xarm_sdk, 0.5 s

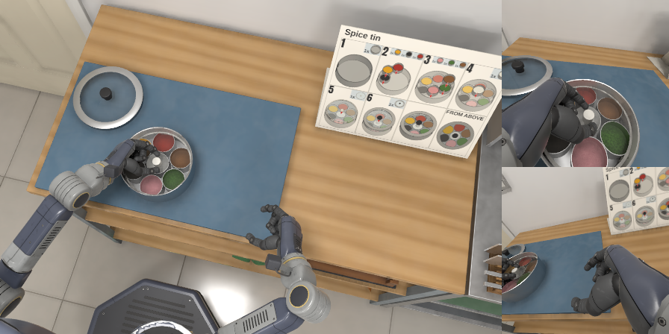R 389 -294 145, 20 74 -64, 97 -26 1, 37, tips 14 12 124, 15 82 126, 6 44 74, -10 40 66, -21 39 59. L 500 0 75, 18 -67 -72, -97 -26 0, 16, tips 15 -25 124, 15 -68 126, 7 -44 71, -10 -40 65, -21 -39 58. Base. Camera 164 -326 1212, 31 7 -95, 23 -97 0
right.set_servo_cartesian([389.3, -294.1, 144.8, 179.5, -49.9, 75.2])
right.set_gripper_position(323)
right.move_thumb(14.5, 11.5, 124.2)
right.move_index(14.9, 82.3, 125.7)
right.move_middle(6.3, 43.9, 73.8)
right.move_ring(-9.7, 40.1, 65.9)
right.move_little(-21.5, 39.0, 59.3)
left.set_servo_cartesian([500.3, -0.4, 74.6, 179.6, -43.9, -74.6])
left.set_gripper_position(139)
left.move_thumb(15.5, -25.4, 124.3)
left.move_index(14.9, -68.2, 125.6)
left.move_middle(6.7, -44.1, 71.1)
left.move_ring(-10.0, -40.4, 64.7)
left.move_little(-21.3, -38.8, 58.2)
base.move(0.0, 0.0, 0.0)

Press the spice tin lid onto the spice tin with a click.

right.set_servo_cartesian([389.3, -294.0, 144.8, 179.6, -49.9, 75.1])
right.set_gripper_position(325)
right.move_thumb(14.4, 11.2, 124.5)
right.move_index(14.4, 81.9, 125.6)
right.move_middle(6.4, 43.9, 73.9)
right.move_little(-21.1, 39.4, 59.0)
left.set_servo_cartesian([512.1, 13.9, 114.4, 180.2, -44.9, -72.4])
left.set_gripper_position(253)
left.move_thumb(14.5, -16.4, 124.3)
left.move_index(14.9, -77.3, 125.6)
left.move_middle(6.5, -44.1, 73.8)
left.move_ring(-10.1, -40.4, 65.3)
left.move_little(-20.8, -38.6, 59.3)
